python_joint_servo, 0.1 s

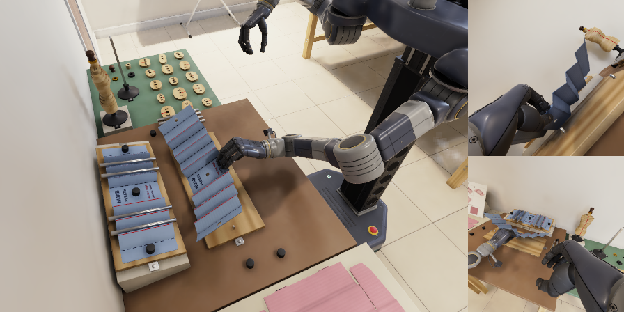R joints 106 86 -61 117 115 -71 23, 361 -304 268, 5 47 -88, 100 0 5, 30, tips 15 24 125, 21 69 126, 4 70 125, -13 70 122, -27 72 110. L joints 6 78 -127 83 -22 -80 118, 609 -27 74, 84 -1 -54, -53 25 -81, 0, tips 17 -42 124, 21 -54 126, 6 -50 125, -12 -47 121, -27 -49 110. Torso joints 491. Base. Camera 812 565 790, -26 -62 -74, -92 39 -1
right.servo_j([1.858, 1.509, -1.059, 2.050, 2.004, -1.246, 0.403])
right.gripper.move(0.030)
right.move_thumb(0.015, 0.024, 0.125)
right.move_index(0.021, 0.069, 0.126)
right.move_middle(0.004, 0.070, 0.125)
right.move_ring(-0.013, 0.070, 0.122)
right.move_little(-0.027, 0.072, 0.110)
left.servo_j([0.111, 1.355, -2.220, 1.447, -0.385, -1.401, 2.052])
left.gripper.move(0.000)
left.move_thumb(0.017, -0.042, 0.124)
left.move_index(0.021, -0.054, 0.126)
left.move_middle(0.006, -0.050, 0.125)
left.move_ring(-0.012, -0.047, 0.121)
left.move_little(-0.027, -0.049, 0.110)
torso.move(0.491)
base.move(0.000, 0.000, 0.000)

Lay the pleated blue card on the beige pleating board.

right.servo_j([1.858, 1.508, -1.060, 2.050, 2.003, -1.245, 0.402])
right.move_thumb(0.015, 0.025, 0.124)
right.move_middle(0.004, 0.069, 0.125)
left.servo_j([0.102, 1.307, -2.235, 1.423, -0.415, -1.420, 2.066])
left.move_thumb(0.018, -0.076, 0.106)
left.move_index(0.019, -0.032, 0.115)
left.move_middle(0.005, -0.041, 0.120)
left.move_ring(-0.012, -0.044, 0.120)
left.move_little(-0.027, -0.050, 0.110)
